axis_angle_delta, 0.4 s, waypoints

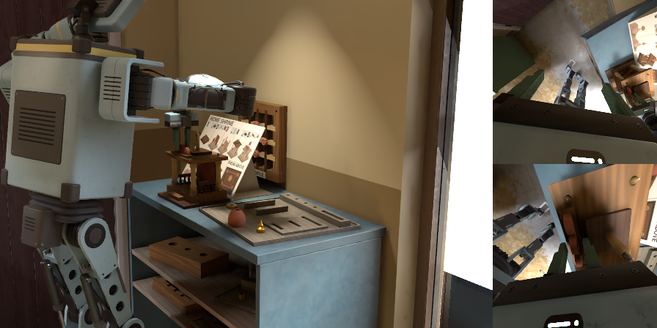R 371 -82 200, -1 0 -100, 94 -35 -1, 30. L 335 293 420, 0 0 -100, 46 -89 0, 110. Base. Camera -1262 -1600 610, 78 59 -21, 60 -80 0

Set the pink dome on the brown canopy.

right position: -0.4 -0.7 6.0; rotation: -0.63 -0.28 -0.72 0.6; gripper: 8.0
left position: 0.0 0.1 0.0; rotation: 0.03 -0.59 -0.81 0.6
base: 0.0 0.0 0.0
